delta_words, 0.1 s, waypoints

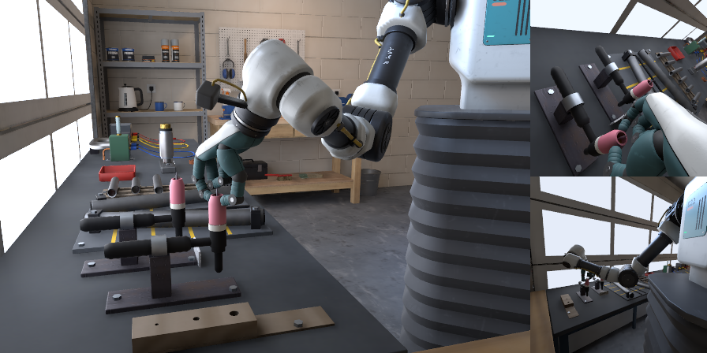R -71 179 639, 0 100 -1, -72 0 69, 11, tips 18 28 107, 17 65 108, 7 45 63, -10 42 56, -22 41 51. Base. Camera 320, 0 20 98, 100 0 0

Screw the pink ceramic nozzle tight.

R down 2 away 1 ccw 1 close 11t500505498i502493497m500500500r500501499l500500500 B500500500
